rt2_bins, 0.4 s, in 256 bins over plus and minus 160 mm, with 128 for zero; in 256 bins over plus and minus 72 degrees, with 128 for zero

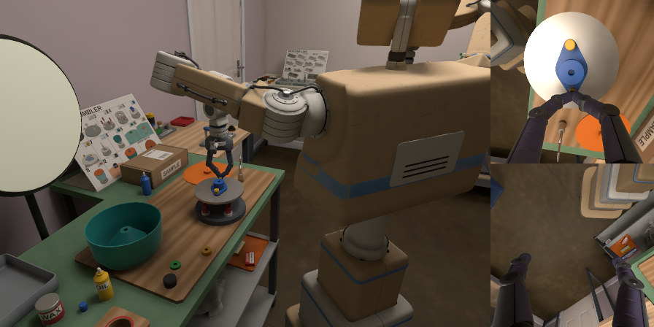R 317 -350 1156, 0 0 -100, 0 100 0, 126, tips 0 -74 146, 0 74 147. L 371 321 988, 0 0 -100, 47 88 0, 0, tips 0 6 145, 0 -4 146. Base. Camera -538 578 1495, 84 -32 -45, -36 -93 -1

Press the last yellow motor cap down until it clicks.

0 127 127 128 128 128 128 0 128 128 128 128 128 128 127 128 119 128 128 128 255 128 121 122 128 139 116 128 128 128
